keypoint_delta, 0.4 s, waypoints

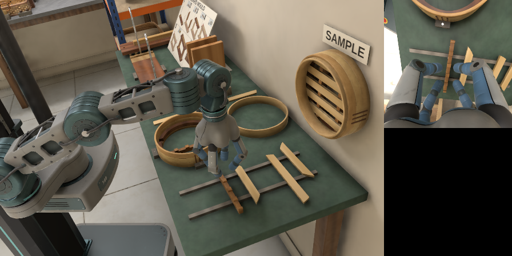R -14 625 668, 0 100 1, 95 1 -33, 40, tips 0 -30 158, 30 0 158, 0 29 158, -30 0 157. Base. Camera 720, -9 59 80, 99 15 0

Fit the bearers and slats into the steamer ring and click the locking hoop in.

R507525486502500509504499490i500500500m500500500r500500500 B500500500
